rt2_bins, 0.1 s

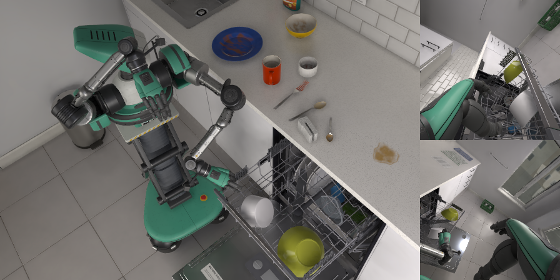R 364 4 1537, 0 0 -100, 100 0 0, 96, tips 15 -12 123, 21 106 124, 4 106 125, -13 107 122, -28 104 102. L 486 163 986, 11 48 -87, -88 -35 -31, 67, tips 15 -6 125, 23 -88 125, 6 -88 125, -10 -40 66, -22 -39 60. Camera 1297 -197 2547, -56 21 -80, 50 86 -12

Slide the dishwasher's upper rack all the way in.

0 128 128 128 128 128 128 0 128 128 128 128 128 128 128 128 128 128 128 128 128 128 128 129 115 117 139 135 121 77 128 128 128 128 128 128 128 128 128 128 128 128 128 128 128
